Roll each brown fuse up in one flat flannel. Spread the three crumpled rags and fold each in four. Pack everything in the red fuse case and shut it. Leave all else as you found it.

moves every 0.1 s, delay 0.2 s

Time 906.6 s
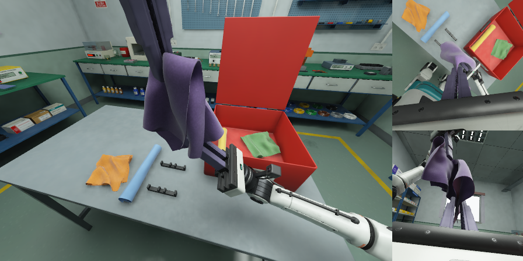C538 R492547308423439517522500598010e604577253 L487510296511597522576478561003e411471268 E512538

hold
R500500500500500500495
R500500500500500500495
hold
hold
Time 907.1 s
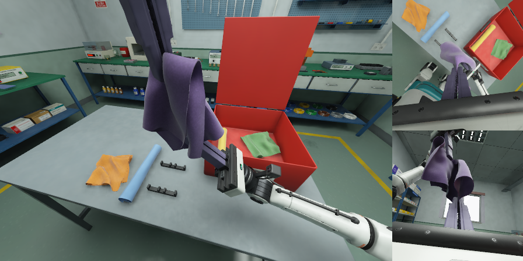C538 R492547308423439517522500598003e604577253 L487510296511597522576478561003e411471268 E512538

hold
hold
hold
hold
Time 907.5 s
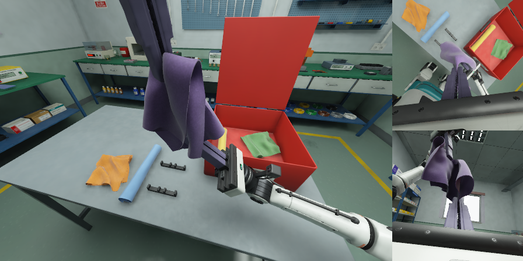C538 R492547308423439517522500598003e604577253 L487510296511597522576478561003e411471268 E512538

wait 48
R504499500499500497500 L500501501500503501500
R509499499498500493500 L501503503500507501500
R512499498498500491500 L502504503499510501500
R512498498498500490500 L501504503499511501500
R513497498498500489500 L501504504499511501500
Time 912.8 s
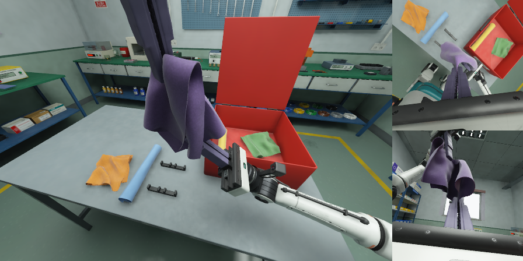C538 R494547308419444519522500598003e610572251 L487511297511597521580479556003e411472270 E512538

R514497497498500489500 L501504504499512501500
R515497497498500488500 L501505504498513501500
R515497497497499488500 L502505504499513501500
R514497497497499487500 L502505504499513500500
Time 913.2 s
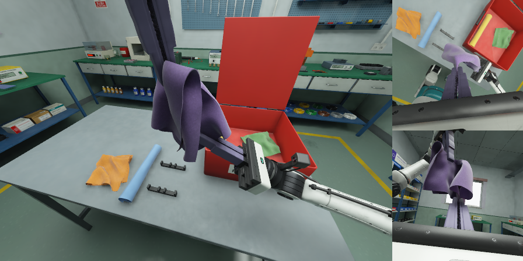C538 R500546306411459520522500597003e619560245 L488513299513598517590481540003e411475274 E512538

R514497497498500487500 L502505504499514500500
R514497497498500487500e512465487 L501505504499514500500
R514497497497499488500e510463488 L501506503499514499500
R513496498497499487500e508465488 L502507503499514498500
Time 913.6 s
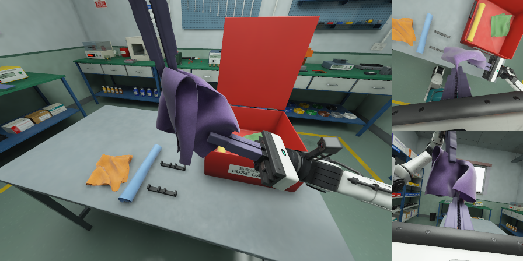C538 R507544305405478522522500597003e626545239 L488515301515598513596483521003e410478278 E512538

R513495498497500486500 L502508503499515498500
R514494497497500485500 L502509503499515497500
R515493497497500485500 L503510504500516496500
R514493497496500485500 L503511504500517496500
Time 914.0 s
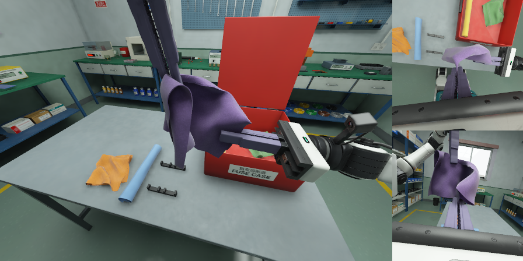C538 R513542304402499522522500598003e629530233 L489518302520598507598480499003e408482283 E512538

R514493497496500484500 L503512503500517495500
R514492498496500484500 L503511503500517494500
R514491497496500484500e493467491 L503511503500517494500
R513492497497500484500 L503511503501516494500
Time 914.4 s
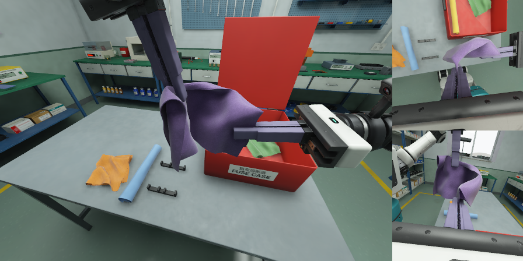C538 R519539303405523522522500598003e628517227 L491523304528596501593473474003e404489287 E512538

R512492498497500485500 L503511502501515494500e490513504
R511493498497500487500 L502510502501513494500
R511494498497500488500 L502509502501512494500
R509495498498499490500 L502508502502510495500
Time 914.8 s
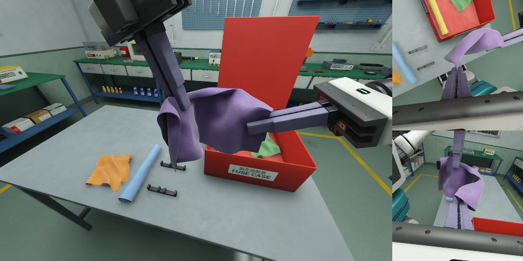C538 R525536302413545520522500597003e624505225 L492528305536593494581466453003e401495290 E512538

R506496499498499493500 L502506501502508496500
R503498499499500496500 L501503501501505498500
hold
hold
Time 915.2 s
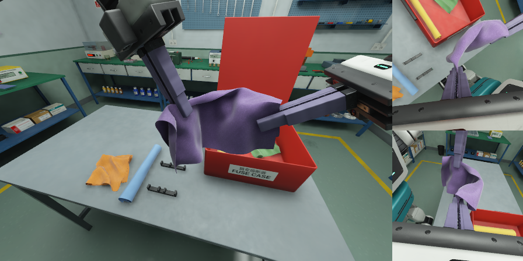C538 R529534301420557518522500598003e622500225 L493531305541591491571462441003e399500291 E512538

R500500500
hold
hold
hold
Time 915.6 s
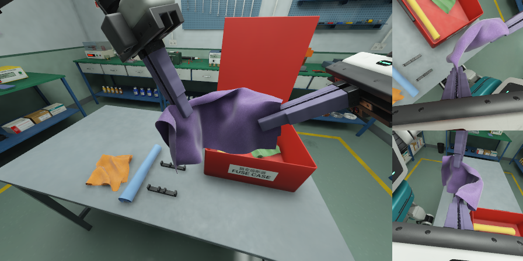C538 R529534301420557518522500598003e622500224 L493531305541591491571462441003e399500291 E512538

hold
hold
hold
L500500500500500500508
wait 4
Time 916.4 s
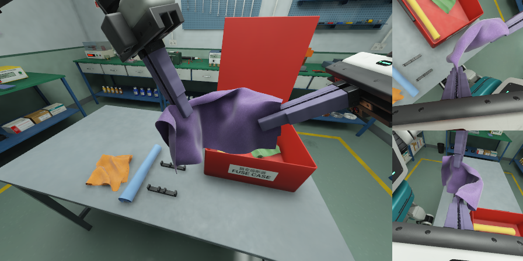C538 R529534301420557518522500598003e622500225 L493531305541591491571462441012e399499291 E512538

hold
L500500500500500500512
hold
hold
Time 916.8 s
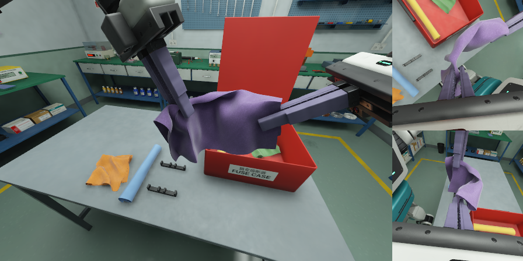C538 R529534301420557518522500598003e622500224 L493531305541591491571462441021e399499291 E512538

hold
L500500500500500500510
hold
hold
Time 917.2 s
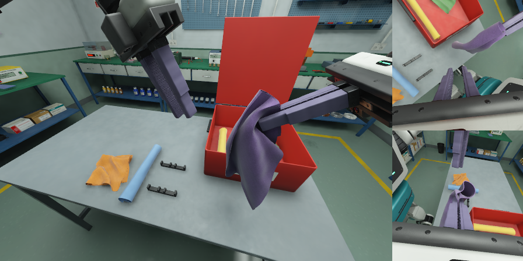C538 R529534301420557518522500598003e622500224 L493531305541591491571462441033e399499291 E512538

hold
L499498500
L497495501
L494491501500500500503
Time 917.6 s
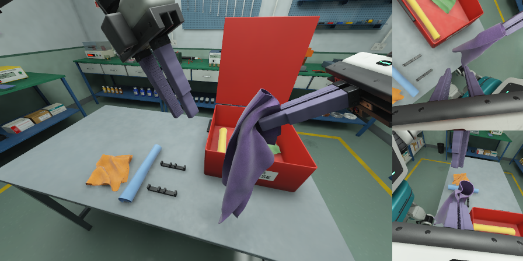C538 R529534301420557518522500598003e622500224 L493531305541591491571462441034e399499291 E512538

R500500500500500499500 L491487502
R500500500500500498500 L489485502500500500505
R501500500499500497500 L488485502
R502500500499500496500e498497502 L487487503500500500506
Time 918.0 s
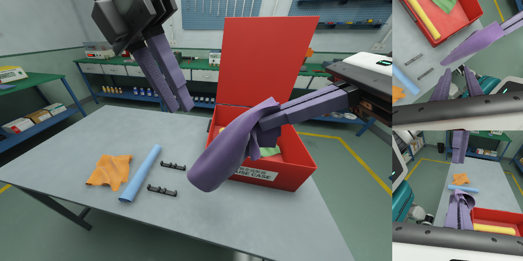C538 R529534301420558518522500598003e621499225 L490527306541591491571462441034e398499290 E512538

R502499500499500495500e498498503 L486490504
R502500499498500494500 L487494503
R502500499498500493500 L488498502500501500500
R502500499498500492500e494491504 L488501502501503501500
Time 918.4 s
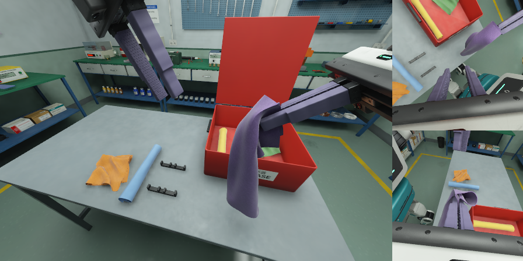C538 R530534301425563517522500598003e620497226 L484521308541591491571462441040e396499289 E512538

R503500499498500491500 L487503502502505501500
R504500499498500490500 L487504502503506501500
R503500499498500489500 L486504502504508501500
R503500499498500488500e488488508 L485504502505510501500
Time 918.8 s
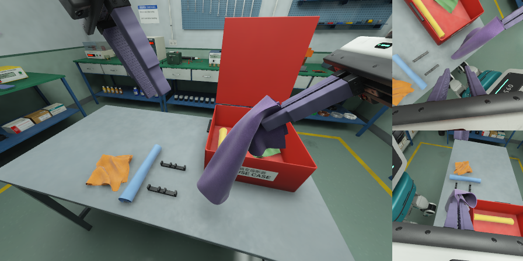C538 R531534300433573515522500598003e616492228 L478522308540591491568464436040e393501288 E512538

R504500499497500488500 L485505502505511502500
R504500499497500488500 L485506503505512502500
R504500498497500487500 L485507502506514502500
R504500498497500487500 L484507502506515502500
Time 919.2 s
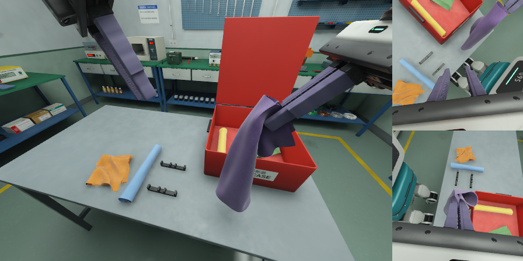C538 R532534300447584512522500598003e610486231 L472524309537593492558470424040e390503287 E512538

R504500499498500487500 L484507502506515502500
R504500499497500487500 L484508502506516502500e493504496
R504500498497500487500e483492512 L484508501506517503500
R504500498497500487500e485495513 L484507501506517503500
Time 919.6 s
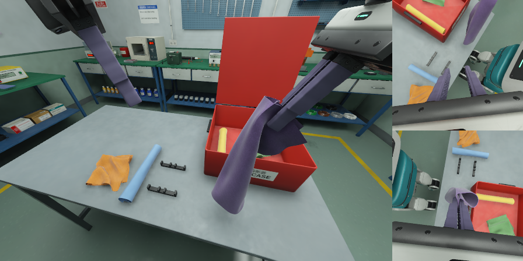C538 R534534299465594508522500598003e601479235 L465527310533594493539479410040e387506286 E512538

R505500499497500487500 L486508501506517502500
R504500499498500487500 L486508502506517502500
R503500499498500487500 L485508501505517503500
R504500499497500488500 L486508501505516503500
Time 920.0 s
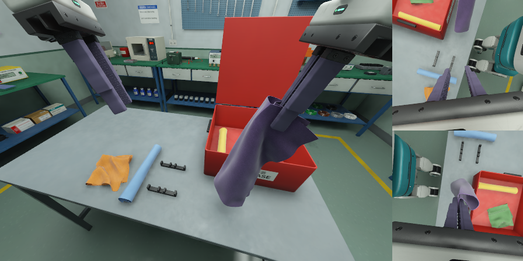C538 R536534298485599503522500598003e593476239 L458531311528596494514490402040e385509285 E512538

R504500499497500489500 L487507501505515502500
R504500499498500490500 L487506501504515503500e496501496
R503500499498500490500 L488506501503514503500e496498494
R503500499498500491500 L490506501503513502500e495501495
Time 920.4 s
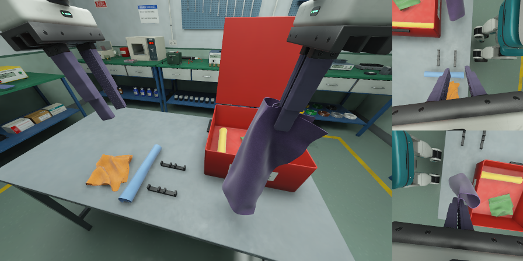C538 R538534298503600499522500598003e585473242 L452534312523597495490497401040e383511284 E512538

R502500499498500492500 L491505501503511502500e496502497
R502500499499500493500 L492505501502510502500
R502500499499500494500 L493504501502508501500
R502500500499500496500 L494502501501505501500
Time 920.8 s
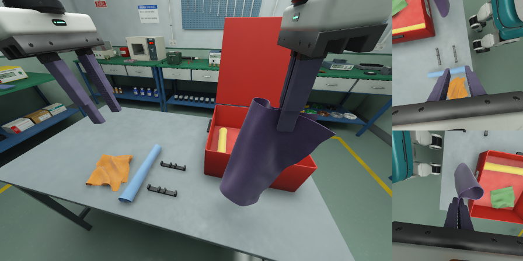C538 R539534297516599496522500598003e578471244 L448537312518598496471501404040e381512283 E512538

R501500500 L497501500
L500500500500501500500
hold
hold
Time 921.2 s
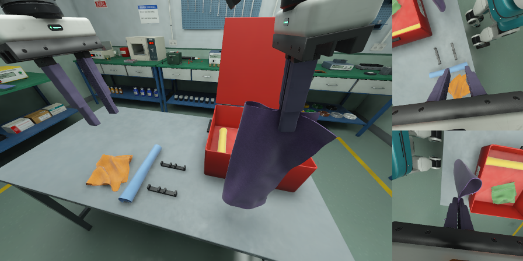C538 R540534297520598495522500598003e576471245 L445538312517598496465502406040e381512282 E512538

hold
hold
E497501
E481511
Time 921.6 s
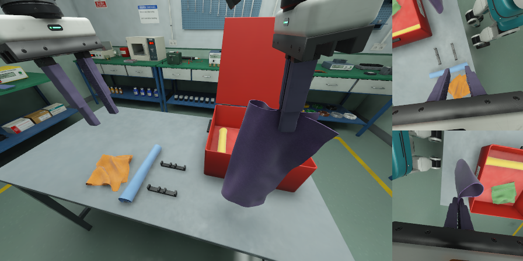C538 R540534297520598495522500598003e576471245 L445538312517598496465502406040e381512282 E512538

E453527
E427543
E415549
E426543
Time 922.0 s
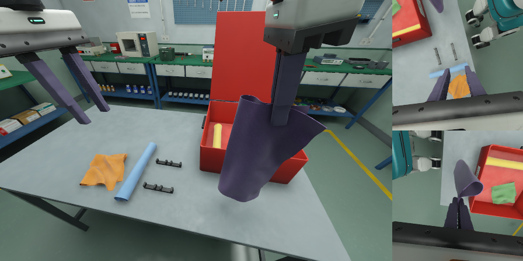C542 R531532302521598498511500599003e574469255 L436536307517598498476502403040e375511269 E506542

hold
hold
hold
hold
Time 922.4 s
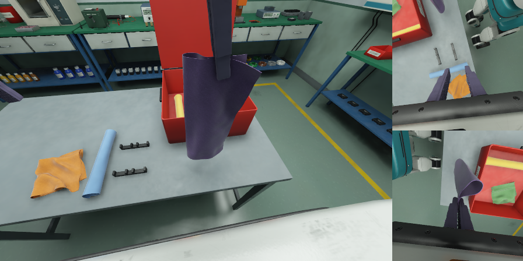C552 R508529312521598504482500598003e563466278 L416532288517598503505502400040e368507235 E489552

hold
hold
hold
hold
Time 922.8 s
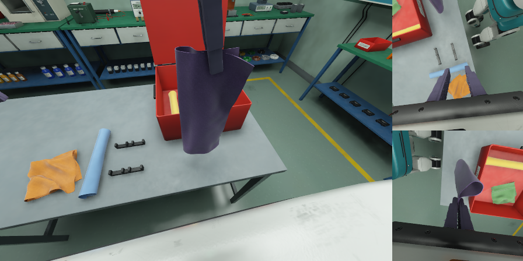C552 R507529312521598504480500598003e562465279 L415532287517598503506502400040e368507234 E488552

hold
hold
hold
hold
hold
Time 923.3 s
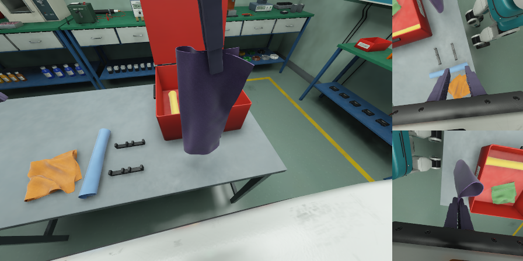C552 R507529312521598504480500598003e562465279 L415532287517598503506502400040e368507234 E488552

hold
hold
hold
hold
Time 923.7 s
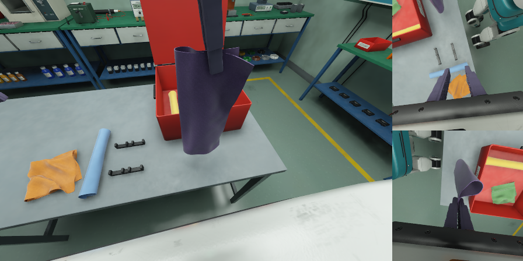C552 R507529312521598504480500598003e562465279 L415532287517598503506502400040e368507234 E488552

hold
hold
R500498500501504501500
R501496500501509502500
R502494500501511502500
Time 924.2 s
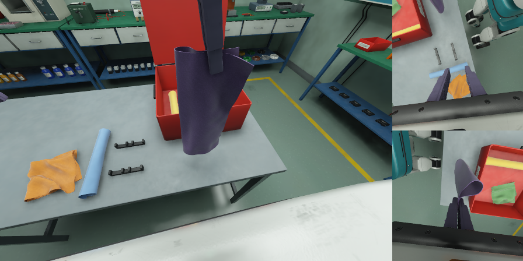C552 R507528312520598504481500598003e562465279 L415532287517598503506502400040e368507234 E488552

R501493500501512502500e500496493
R501493501502513502500
R501492501502514502500
R502492501501515502500e503500499
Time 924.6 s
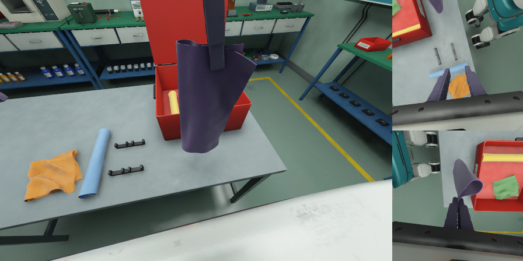C552 R508526312518598503499498600003e563464277 L415532287517598503506502400040e368507234 E488552

R502492500501516502500e504502503
R502492500502517502500e504501501
R502491501502517502500e502498497
R502491501501517502500
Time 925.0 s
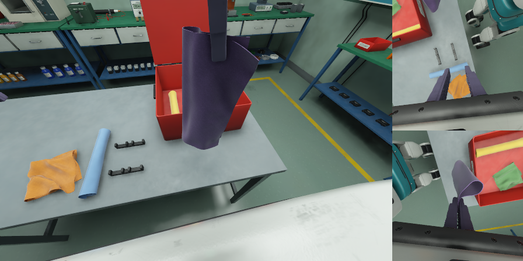C552 R508522312515599501522496597003e564464276 L415532287517598503506502400040e368507234 E488552

R501491501501518502500e502500499
R502491501501518502500e504502502
R502490501501518502500
R502491500501518502500
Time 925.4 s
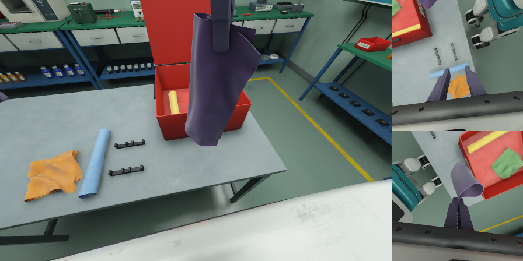C552 R509518313512599499548495588003e565464276 L415532287517598503506502400040e368507234 E488552

R501491500500518502500
R502491501500517502500e501500500
R502491501500517501500e503502503
R502491501500517501500
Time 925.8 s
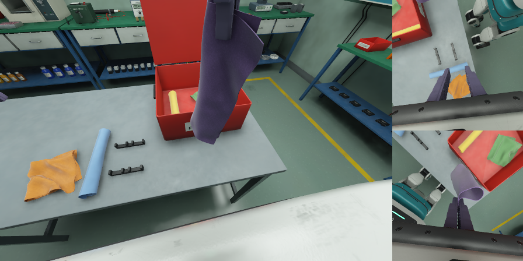C552 R510514313508600497570496571003e566463275 L415532287517598503506502400040e368507234 E488552

R502492500500516501500
R502492500500515501500
R501492501500515501500e501501500
R501493501500514501500e502503504
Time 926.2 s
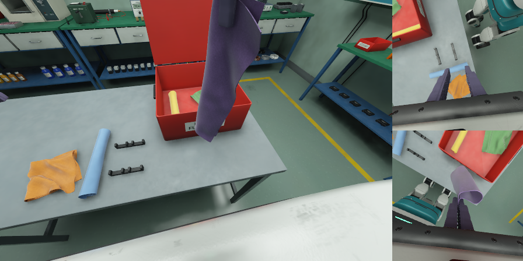C552 R511510313506600495586498551003e566463274 L415532287517598503506502400040e368507234 E488552

R502494501499513501500
R502494500499511501500
R501494500500510500500
R500495500500509500500
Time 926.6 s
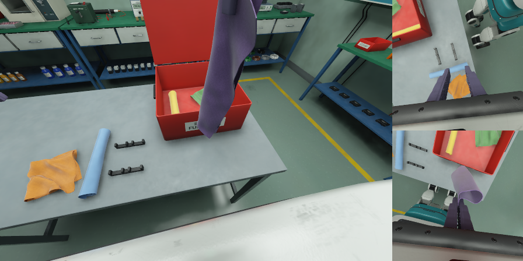C552 R512507314503600494595499532003e567464275 L415532287517598503506502400040e368507234 E488552

R500497500500507500500
R501498501500504500500
hold
R500500500
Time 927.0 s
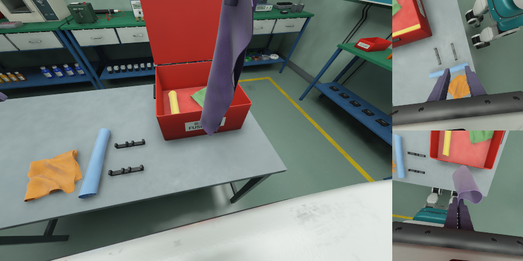C552 R512505314502600493598500520003e566463274 L415532287517598503506502400040e368507234 E488552

hold
hold
hold
hold
hold
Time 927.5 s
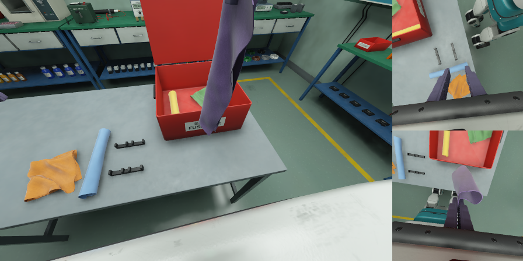C552 R512505314502600493598500520003e566463274 L415532287517598503506502400040e368507234 E488552

hold
hold
B501500500
B510500500
B525500500
